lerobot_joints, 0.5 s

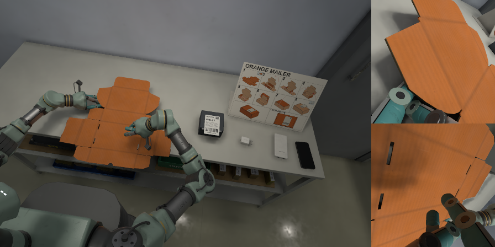R joints 55 35 -46 100 -121 94 118, 520 -75 884, 6 66 -74, 7 74 67, 31, tips 0 33 130, 14 13 156, -16 9 155. L joints 56 30 -53 56 -76 52 -104, 712 134 837, 48 -79 -38, -11 -48 87, 30, tips 0 -34 130, 13 -12 155, -15 -8 155. Torso joints 303. Base. Camera 46 -313 1754, 55 0 -84, 13 -99 9
{"right_j1.pos": 54.8, "right_j2.pos": 34.9, "right_j3.pos": -46.4, "right_j4.pos": 99.9, "right_j5.pos": -121.2, "right_j6.pos": 94.1, "right_j7.pos": 118.0, "right_grip.pos": 22, "right_thumb_x.pos": 0.0, "right_thumb_y.pos": 33.5, "right_thumb_z.pos": 130.1, "right_index_x.pos": 13.8, "right_index_y.pos": 12.9, "right_index_z.pos": 155.8, "right_middle_x.pos": -16.1, "right_middle_y.pos": 8.7, "right_middle_z.pos": 155.3, "left_j1.pos": 55.9, "left_j2.pos": 30.1, "left_j3.pos": -53.2, "left_j4.pos": 56.1, "left_j5.pos": -76.4, "left_j6.pos": 51.9, "left_j7.pos": -104.1, "left_grip.pos": 21, "left_thumb_x.pos": 0.0, "left_thumb_y.pos": -33.8, "left_thumb_z.pos": 129.9, "left_index_x.pos": 12.7, "left_index_y.pos": -12.4, "left_index_z.pos": 155.3, "left_middle_x.pos": -14.9, "left_middle_y.pos": -8.1, "left_middle_z.pos": 155.4, "t1.pos": 302.8, "forward.pos": 0.0, "left.pos": 0.0, "turn_left.pos": 0.0}

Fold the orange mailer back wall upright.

{"right_j1.pos": 38.3, "right_j2.pos": 35.6, "right_j3.pos": -36.4, "right_j4.pos": 95.7, "right_j5.pos": -110.4, "right_j6.pos": 80.8, "right_j7.pos": 105.9, "right_grip.pos": 21, "right_thumb_x.pos": 0.0, "right_thumb_y.pos": 33.8, "right_thumb_z.pos": 129.8, "right_index_x.pos": 12.7, "right_index_y.pos": 12.5, "right_index_z.pos": 155.6, "right_middle_x.pos": -14.9, "right_middle_y.pos": 8.1, "right_middle_z.pos": 155.6, "left_j1.pos": 55.9, "left_j2.pos": 30.1, "left_j3.pos": -53.2, "left_j4.pos": 56.1, "left_j5.pos": -76.4, "left_j6.pos": 51.9, "left_j7.pos": -104.0, "left_grip.pos": 21, "left_thumb_x.pos": 0.0, "left_thumb_y.pos": -33.8, "left_thumb_z.pos": 129.9, "left_index_x.pos": 12.7, "left_index_y.pos": -12.5, "left_index_z.pos": 155.3, "left_middle_x.pos": -14.8, "left_middle_y.pos": -8.1, "left_middle_z.pos": 155.4, "t1.pos": 302.8, "forward.pos": 0.0, "left.pos": 0.0, "turn_left.pos": 0.0}
